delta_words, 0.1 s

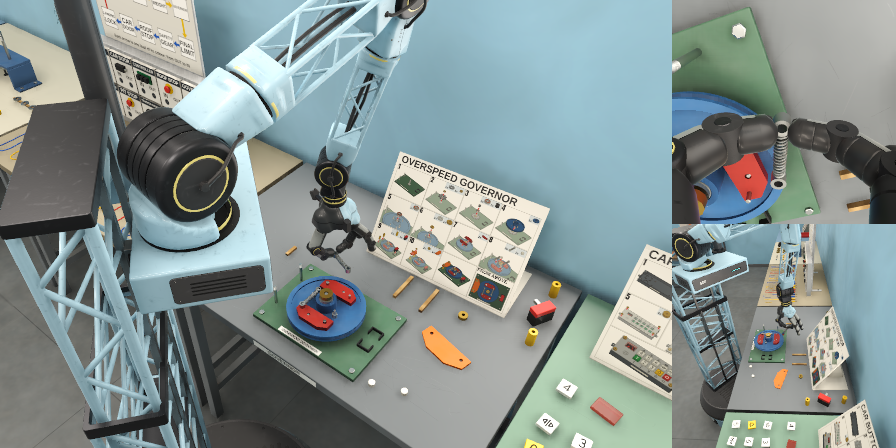R 1 1053 1091, 2 100 1, 85 -2 53, 6, tips 0 -17 159, 30 95 176, 0 13 161, -30 95 176. Base. Camera 1151, 0 66 75, 100 0 0

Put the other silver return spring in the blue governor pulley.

R right 9 up 5 near 32 cw 17 tipleft 1 close 6t500509494i500500500m500487492r500500500 B500500500
